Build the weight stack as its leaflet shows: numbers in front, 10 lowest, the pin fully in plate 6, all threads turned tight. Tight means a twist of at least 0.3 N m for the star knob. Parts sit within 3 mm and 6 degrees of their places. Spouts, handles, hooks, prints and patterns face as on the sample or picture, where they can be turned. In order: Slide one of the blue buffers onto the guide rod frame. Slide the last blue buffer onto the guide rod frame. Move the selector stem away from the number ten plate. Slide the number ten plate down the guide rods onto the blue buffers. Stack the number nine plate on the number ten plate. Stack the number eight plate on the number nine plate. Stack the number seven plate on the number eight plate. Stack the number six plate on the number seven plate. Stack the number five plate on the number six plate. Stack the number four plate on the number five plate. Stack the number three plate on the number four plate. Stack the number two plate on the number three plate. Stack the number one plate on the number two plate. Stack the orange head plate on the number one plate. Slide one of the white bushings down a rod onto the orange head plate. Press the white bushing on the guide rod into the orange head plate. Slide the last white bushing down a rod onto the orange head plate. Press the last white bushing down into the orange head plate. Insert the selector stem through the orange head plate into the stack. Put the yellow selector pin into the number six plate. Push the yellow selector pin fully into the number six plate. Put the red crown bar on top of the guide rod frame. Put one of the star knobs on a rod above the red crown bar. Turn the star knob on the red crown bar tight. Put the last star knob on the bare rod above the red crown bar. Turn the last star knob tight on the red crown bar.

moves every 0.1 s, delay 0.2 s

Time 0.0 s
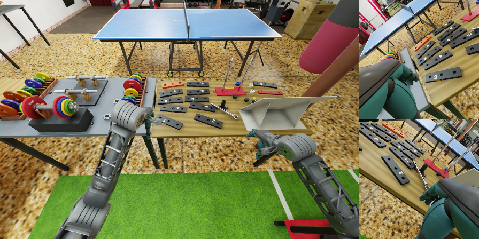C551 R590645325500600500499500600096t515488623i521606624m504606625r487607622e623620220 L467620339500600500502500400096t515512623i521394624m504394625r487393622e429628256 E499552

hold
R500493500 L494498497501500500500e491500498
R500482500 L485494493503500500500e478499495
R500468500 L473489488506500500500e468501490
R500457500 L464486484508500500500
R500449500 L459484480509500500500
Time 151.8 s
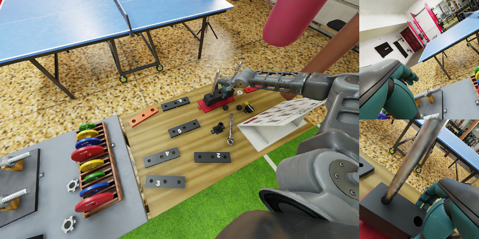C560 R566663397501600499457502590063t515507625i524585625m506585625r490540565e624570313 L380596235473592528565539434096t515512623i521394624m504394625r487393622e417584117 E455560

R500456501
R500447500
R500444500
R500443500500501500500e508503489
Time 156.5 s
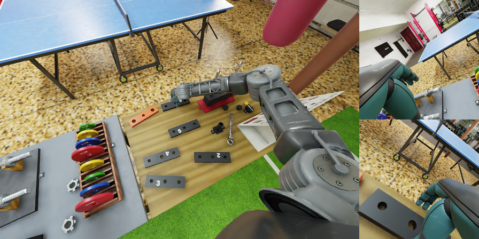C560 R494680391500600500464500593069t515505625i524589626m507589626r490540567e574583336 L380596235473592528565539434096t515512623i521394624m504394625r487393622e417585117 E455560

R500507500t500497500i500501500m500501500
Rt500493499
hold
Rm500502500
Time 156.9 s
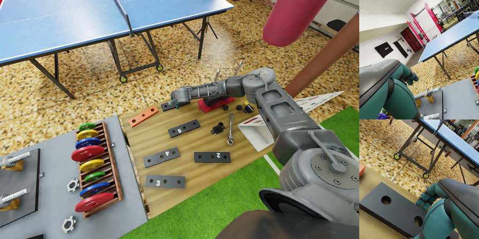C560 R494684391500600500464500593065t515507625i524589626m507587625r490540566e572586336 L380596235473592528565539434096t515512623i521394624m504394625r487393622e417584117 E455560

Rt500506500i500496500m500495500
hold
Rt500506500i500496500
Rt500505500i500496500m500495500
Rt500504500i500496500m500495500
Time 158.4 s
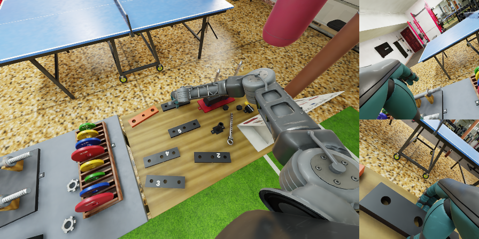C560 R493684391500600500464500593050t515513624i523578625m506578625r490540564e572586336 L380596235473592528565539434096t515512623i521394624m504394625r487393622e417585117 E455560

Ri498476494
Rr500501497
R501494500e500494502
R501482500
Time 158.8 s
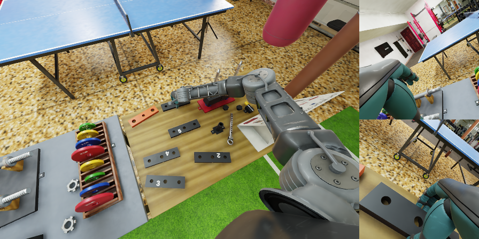C560 R493684391500600500464500593049t515513624i523578625m506578625r490540560e572586336 L380596235473592528565539434096t515512623i521394624m504394625r487393622e417585117 E455560

R502465501r500501498
R503447503
R508435505500499501500
R514435504r500501499
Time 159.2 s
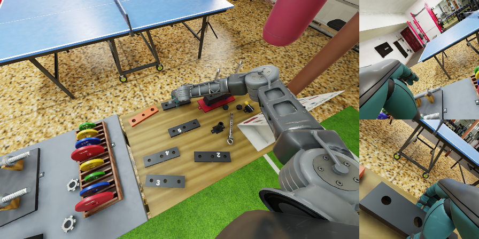C560 R494679391501600500464501593050t515513625i523578625m506578625r490541558e574583337 L380596235473592528565539434096t515512623i521394624m504394625r487393622e417584117 E455560

R518438503500498500500e533475495
R519441502e529478494
R519440503500498500500e529481492
R520441504
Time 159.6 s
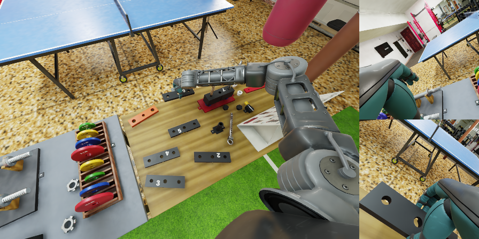C560 R499658392500600500464500593050t515513625i523578625m506578625r490543556e587573335 L380596235473592528565539434096t515512623i521394624m504394625r487393622e417585117 E455560

R521441504500498500500
R520441503
R520441503500498500500
R520442503
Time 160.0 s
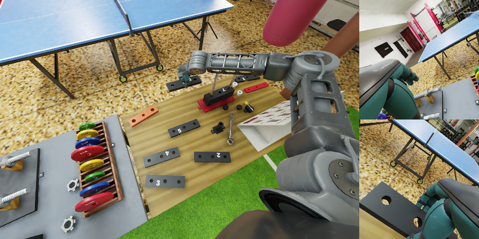C560 R507636392500600500462500592050t515513625i523578625m506578626r490543556e599567331 L380595235473592528565539434096t515512623i521394624m504394625r487393622e417584117 E455560

R524443504499498500500
R529446503
R537454504500499500500
R545463505500499500500t503545485m500477492
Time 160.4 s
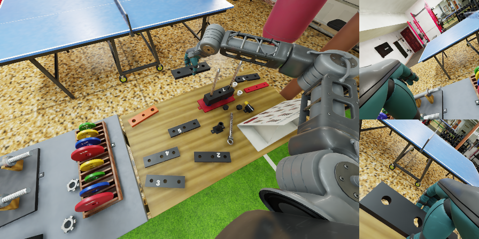C560 R515614393500600500459500591050t515513625i523578625m506578626r490543556e607564327 L380595235473592528565539434096t515512623i521394624m504394625r487393622e417584117 E455560

R552474506
R555483506
R557492506
R558498505e525511475 Le500499500
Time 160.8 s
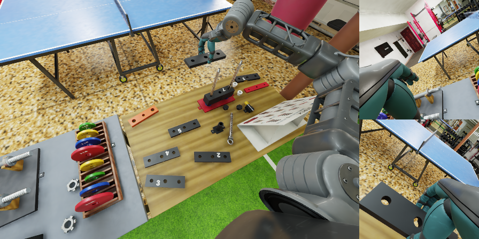C560 R534596395500600500458500591049t515513625i523578625m506578625r490543556e617565320 L380595235473592528565539434096t515512623i521394624m504394625r487393622e417584117 E455560

R554501505
R545504505
R531508504
R517512503
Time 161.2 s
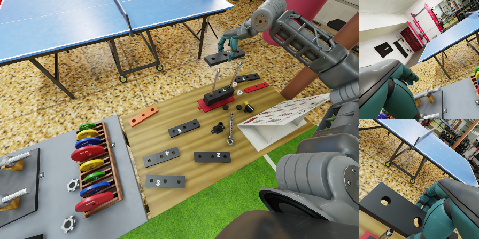C560 R557596396500600499458500591049t514513625i524577625m506578625r490543556e627569309 L380596235473592528565539434096t515512623i521394624m504394625r487393622e417584117 E455560

R507510502
R502504501
hold
hold
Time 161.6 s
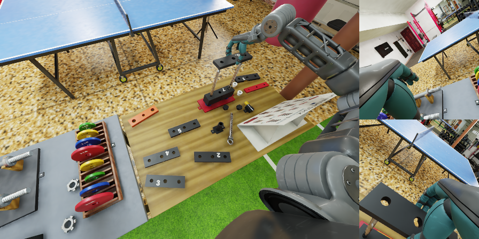C560 R566601397500600499458501591049t514513625i524577625m506578625r490543556e631570305 L380596235473592528565539434096t515512623i521394624m504394625r487393622e417584117 E455560

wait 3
R500495502
R500495503
hold
hold
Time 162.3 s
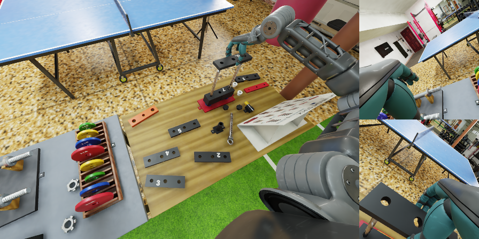C560 R566602397500600499458501591049t514513625i524577625m506578625r490543556e631570305 L380596235473592528565539434096t515512623i521394624m504394625r487393622e417584117 E455560

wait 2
R500499501
R500501501500500499500
R500502501
R500502501500500499500
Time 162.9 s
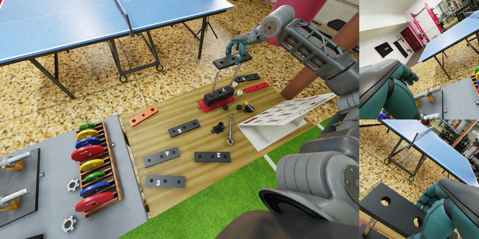C560 R566602397500600499458500591049t514513625i524577625m506578625r490543556e631570305 L380596235473592528565539434096t515512623i521394624m504394625r487393622e417584117 E455560

R500502501500500499500
R500502501
R499502501500500499500
R499502502
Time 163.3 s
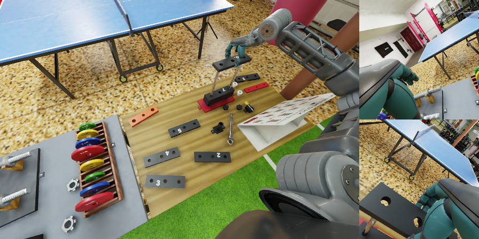C560 R566605397501600499458501591049t514513625i524577625m506578625r490543556e631570305 L380596235473592528565539434096t515512623i521394624m504394625r487393622e417584117 E455560

R500502502500501499500
R500501501500501499500
R500502501
R500502501
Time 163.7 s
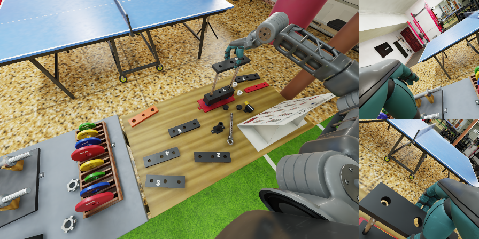C560 R566607397502600499458502591049t514513625i524577625m506578625r490543556e631570305 L380596235473592528565539434096t515512623i521394624m504394625r487393622e417584117 E455560

R500502501
R500502501
R500502501t505545485
R500502501
